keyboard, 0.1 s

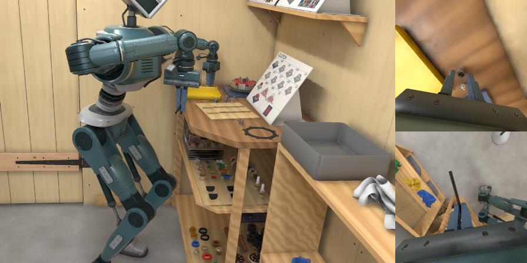R -27 362 1177, 0 100 0, -99 0 17, 4. L 109 511 2184, 0 100 -1, 62 1 78, 28. Base. Camera 1388, 3 35 94, 100 -7 0

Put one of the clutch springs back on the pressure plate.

R> x3 L> f4
